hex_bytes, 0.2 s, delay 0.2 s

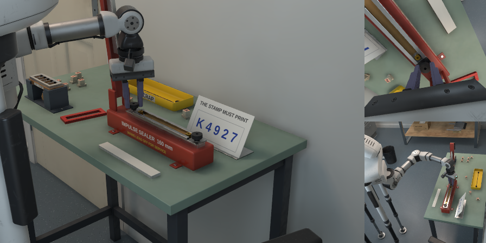R -134 522 1314, 1 100 0, -96 1 -27, 24. Base. Camera 609, 0 40 92, 100 1 0

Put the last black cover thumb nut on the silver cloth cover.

8017FD7E67F67F57F6AD5800800800
